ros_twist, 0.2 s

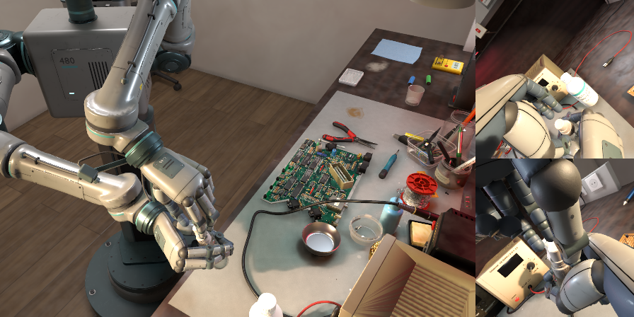R 612 319 112, 3 98 -22, 100 -3 0, 0, tips 15 41 120, 23 52 120, 7 51 121, -8 28 64, -17 31 56. L 605 266 170, 6 25 -97, -62 -75 -23, 33, tips 15 -24 122, 24 -72 123, 6 -72 123, -9 -32 78, -18 -32 70. Camera 1054 306 694, -76 6 -65, 7 100 0

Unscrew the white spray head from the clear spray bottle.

right_twist: {linear: {x: 0.000, y: 0.000, z: 0.000}, angular: {x: 0.00, y: 0.00, z: 0.00}}
right_gripper: {position: 0.000}
right_thumb: {thumb_x: 0.000, thumb_y: 0.000, thumb_z: 0.000}
right_index: {index_x: 0.000, index_y: 0.000, index_z: 0.000}
right_middle: {middle_x: 0.000, middle_y: 0.000, middle_z: 0.000}
right_ring: {ring_x: 0.000, ring_y: 0.000, ring_z: 0.000}
right_little: {little_x: 0.000, little_y: 0.000, little_z: 0.000}
left_twist: {linear: {x: 0.005, y: 0.019, z: -0.045}, angular: {x: 0.00, y: 0.00, z: 0.00}}
left_gripper: {position: 0.028}
left_thumb: {thumb_x: -0.004, thumb_y: -0.010, thumb_z: -0.001}
left_index: {index_x: -0.001, index_y: 0.007, index_z: 0.000}
left_middle: {middle_x: 0.000, middle_y: 0.009, middle_z: -0.001}
left_ring: {ring_x: 0.000, ring_y: 0.000, ring_z: 0.000}
left_little: {little_x: 0.000, little_y: 0.000, little_z: 0.000}
